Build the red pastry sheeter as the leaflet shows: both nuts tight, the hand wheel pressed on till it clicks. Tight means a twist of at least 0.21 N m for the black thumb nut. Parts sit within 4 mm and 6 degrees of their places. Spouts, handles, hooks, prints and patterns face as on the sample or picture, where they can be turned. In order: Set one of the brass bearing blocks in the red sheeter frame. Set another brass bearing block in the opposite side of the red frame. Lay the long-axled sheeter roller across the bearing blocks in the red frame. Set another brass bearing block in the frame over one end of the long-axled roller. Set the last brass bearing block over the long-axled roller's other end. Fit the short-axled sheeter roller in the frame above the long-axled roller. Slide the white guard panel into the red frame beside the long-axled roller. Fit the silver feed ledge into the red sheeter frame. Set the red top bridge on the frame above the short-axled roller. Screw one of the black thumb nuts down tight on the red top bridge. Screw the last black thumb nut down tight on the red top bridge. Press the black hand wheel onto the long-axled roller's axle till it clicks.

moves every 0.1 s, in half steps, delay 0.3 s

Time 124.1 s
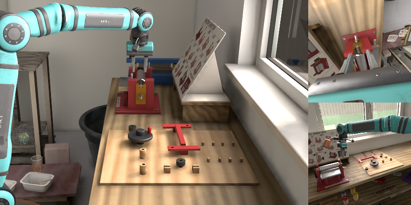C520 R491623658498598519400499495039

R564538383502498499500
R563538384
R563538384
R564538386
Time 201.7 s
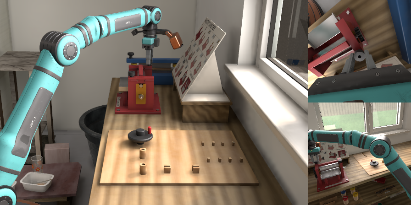C520 R499627718500600500544500590030

R497498499500640500500
R497498499500640500500
R497498499500632500500
R497498499500594500500
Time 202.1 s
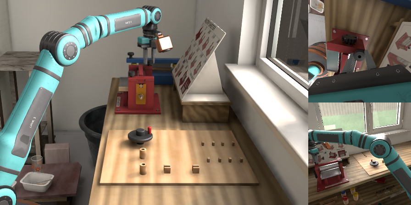C520 R498627718500600500598500518030

R497498499500550500500
hold
hold
hold
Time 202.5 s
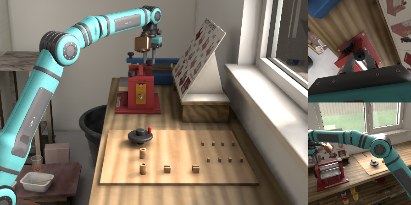C520 R498627718500600500591500459030

hold
R497498499500454500510
R497498499499408498509
R497498499499374498500
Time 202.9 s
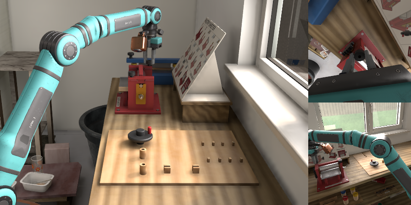C520 R498627718500600500590500457030

R496496498500364500500
R496496498500362500500
R498496497500360500500
R497496499502360499500
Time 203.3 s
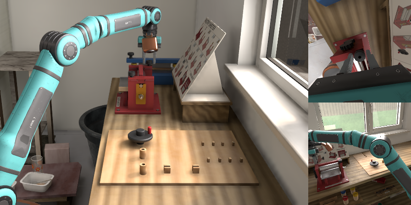C520 R498627718499600500596501527039

R497496499502360499500
R497496499502360499500
R498496497501360497500
R498496497501360497500
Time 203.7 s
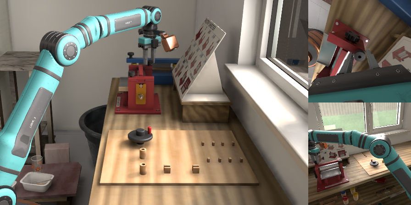C520 R498627718499600500555500584039

R497496499502360499500
R497496499500362500500
R497498499500362500500
R497498499500360500500
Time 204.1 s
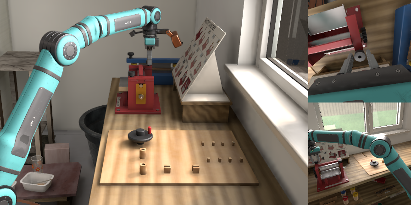C520 R498627718500600500475500597039

R497496499500360500500
R499496498500360500500
R499496498500360500500
R498498497501360502500
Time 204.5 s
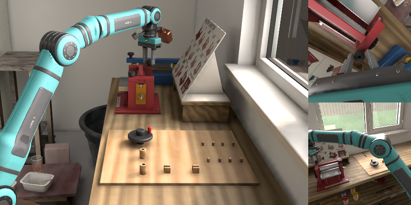C520 R498627718500600500412500548039

R496496498501360502500
R497496499500362500500
R497496499500362500500
R497498499500360500500
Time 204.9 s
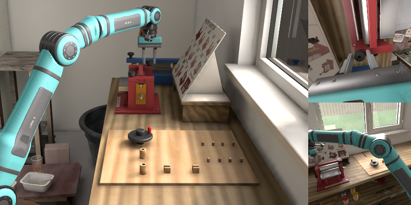C520 R498627718500600500405500468039

R497498499500360500500
R497496499500360500500
R497496499500360500500
R499496498498360501500
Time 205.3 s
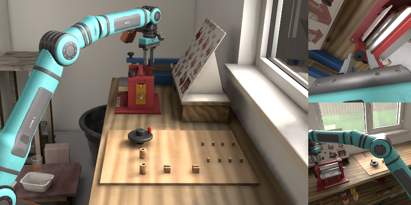C520 R498627718500600500459500409039

R499498498499368498500
R499498498499406498500
R496496498
hold
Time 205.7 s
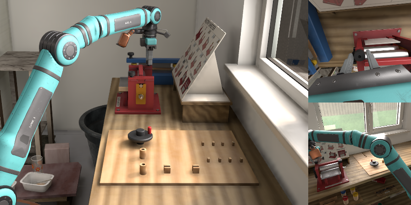C520 R499627718500600500538500408039

hold
hold
hold
R497498499500546500461
